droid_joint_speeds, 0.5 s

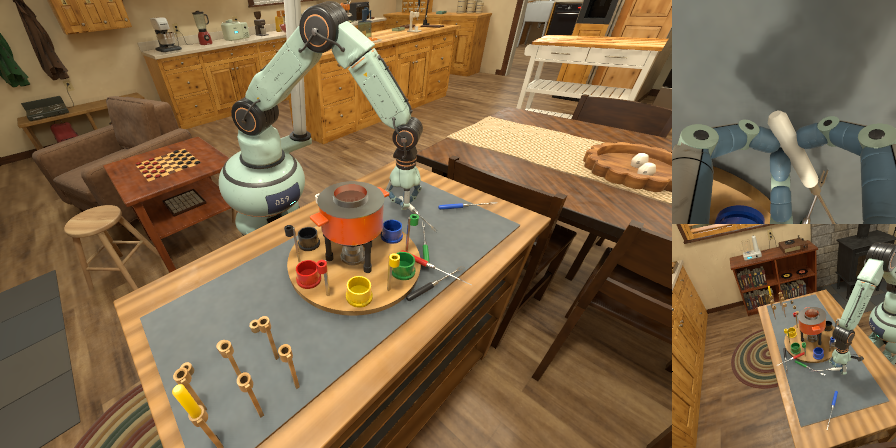R joints -25 37 101 -1 35 6, 440 232 42, -1 4 -100, 94 34 0, 12, tips 0 -12 130, 16 11 132, -11 2 129. Torso joints 284. Base. Camera 973 -476 639, -62 49 -61, 65 75 -6

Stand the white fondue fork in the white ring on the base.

[0.33, -0.34, 0.07, 0.78, 0.49, -0.45, 1.00, 0.000, 0.000, 0.000, 0.004, -0.003, 0.000, 0.002, 0.003, 0.001, 0.000, 0.000, 0.000, 0.000]
